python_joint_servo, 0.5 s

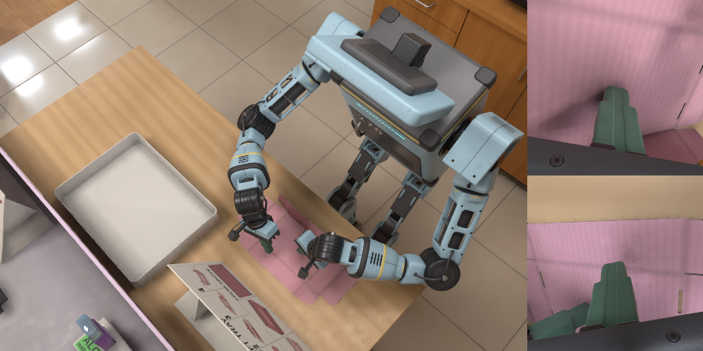R joints 70 20 -52 86 -118 83 40, 534 -47 41, 5 41 -91, 15 -90 -40, 0. L joints 61 22 -54 98 -120 81 56, 456 20 15, 0 -47 -88, 1 -88 47, 0. Torso joints 444. Base. Camera 916 399 1519, -32 -38 -87, -72 69 -3
right.servo_j([1.225, 0.342, -0.909, 1.496, -2.055, 1.449, 0.703])
right.gripper.move(0.000)
left.servo_j([1.073, 0.383, -0.940, 1.717, -2.090, 1.411, 0.983])
left.gripper.move(0.000)
torso.move(0.444)
base.move(0.000, 0.000, 0.000)

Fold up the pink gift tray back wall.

right.servo_j([1.316, 0.168, -0.890, 1.087, -2.008, 1.350, 0.556])
left.servo_j([1.064, 0.375, -0.952, 1.693, -2.101, 1.399, 0.973])
